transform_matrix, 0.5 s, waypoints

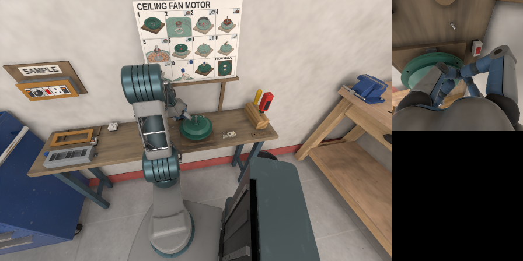R 180 -550 94, -16 -37 -91, -35 -85 40, 0, tips 0 11 143, 20 0 124, 0 29 159, -21 0 124. Base. Head -78 48. Camera -44 86 706, 14 -66 -74, -98 -21 0
matrix: 0.924 -0.348 -0.159 0.180 -0.383 -0.846 -0.372 -0.550 -0.005 0.404 -0.915 0.094; gripper: 0.000; thumb: 0.000 0.011 0.143; index: 0.020 0.000 0.124; middle: 0.000 0.029 0.159; ring: -0.021 0.000 0.124
base: 0.000 0.000 0.000
head: -1.360 0.831

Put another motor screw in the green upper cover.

matrix: 0.925 -0.346 -0.154 0.179 -0.379 -0.846 -0.374 -0.550 -0.001 0.405 -0.914 0.082; thumb: 0.000 0.013 0.140; index: 0.021 0.000 0.124; middle: 0.000 0.020 0.156
head: -1.358 0.831
